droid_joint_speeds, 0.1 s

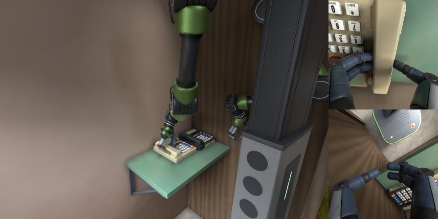R joints -18 -42 119 -31 -103 -50, 153 -255 928, 0 0 -100, 36 93 0, 14, tips 0 -16 130, 12 15 130, -12 15 131. L joints -34 12 60 -29 -99 -47, 427 51 843, 0 0 -100, -12 99 0, 34, tips 0 26 129, 12 -26 130, -12 -26 130. Torso joints 826. Base. Camera -318 615 1392, 77 -56 -30, -59 -81 0

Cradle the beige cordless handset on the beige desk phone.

[0.00, 0.00, 0.00, 0.00, 0.00, 0.00, 0.89, 0.000, 0.000, 0.000, 0.000, 0.000, 0.000, 0.000, 0.000, 0.000, 0.00, -0.05, 0.17, -0.01, -0.10, -0.06, 0.69, 0.000, 0.017, -0.008, 0.000, -0.017, 0.001, 0.000, -0.017, 0.001, 0.000, 0.000, 0.000, 0.00]
